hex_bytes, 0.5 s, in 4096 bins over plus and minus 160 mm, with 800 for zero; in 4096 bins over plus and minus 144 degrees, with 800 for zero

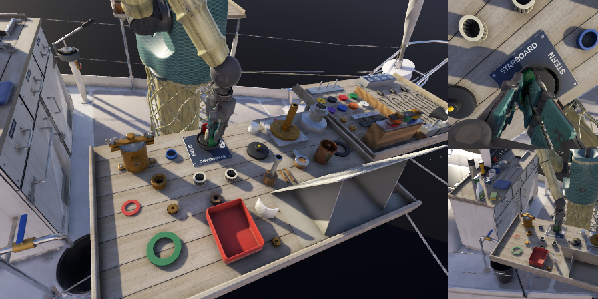R 36 536 605, -2 100 1, -84 -3 54, 13. Base. Camera 629, 9 71 70, 99 -12 0

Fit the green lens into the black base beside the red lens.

800800800800800800BF1800800800
